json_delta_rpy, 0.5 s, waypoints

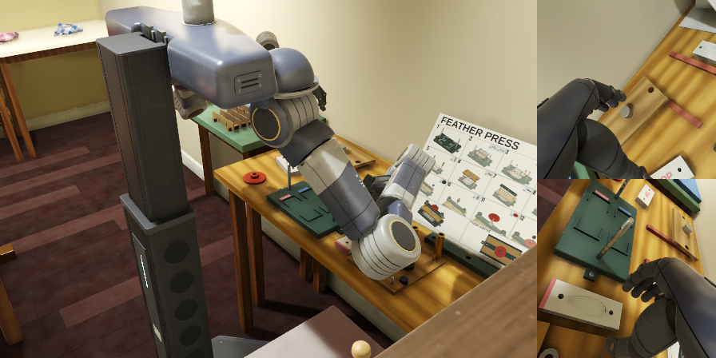R 394 -173 87, 0 0 -100, 21 98 0, 61, tips 15 9 124, 21 85 125, 4 85 125, -12 86 122, -27 87 109. L 479 221 239, 0 0 -100, -94 34 0, 96, tips 15 12 123, 21 -106 124, 4 -106 125, -13 -107 122, -28 -104 102. Base. Camera -395 -868 807, 48 72 -51, 82 -57 -3

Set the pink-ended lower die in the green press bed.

{"right": {"position": {"x": -27.4, "y": 17.9, "z": -32.9}, "rotation": {"roll": 0.1, "pitch": 0.0, "yaw": 12.2}, "grip": 0.64, "thumb": {"thumb_x": 0.1, "thumb_y": -0.3, "thumb_z": 0.0}, "index": {"index_x": 0.0, "index_y": 0.2, "index_z": 0.0}, "middle": {"middle_x": 0.0, "middle_y": -0.2, "middle_z": 0.3}}, "left": {"position": {"x": 0.0, "y": -0.1, "z": 0.0}}}
